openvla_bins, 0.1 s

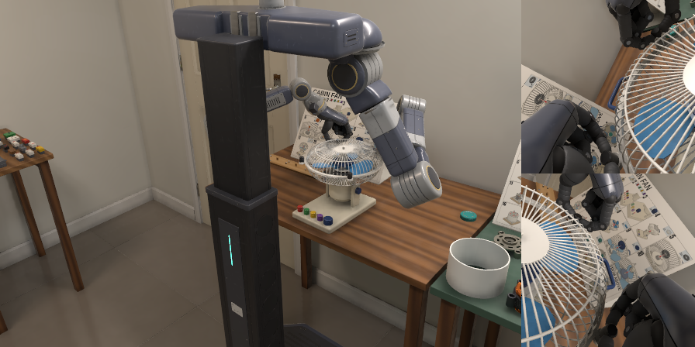R 399 -56 1503, 5 86 50, -11 -49 86, 3, tips 17 33 107, 18 58 108, 6 45 63, -10 43 56, -22 42 51. L 270 -105 1631, 13 89 44, -99 13 2, 4, tips 19 -32 107, 19 -57 108, 7 -45 62, -10 -43 55, -22 -42 50. Base. Camera 811, -6 -90 -44

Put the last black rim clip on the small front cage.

128 128 128 128 128 128 0 128 127 129 128 130 129 128 128 128 128 128 128 128 128 128 128 128 128 128 128 128 0 128 128 128 128 128 128 128 128 128 128 128 128 128 128 128 128 128 128
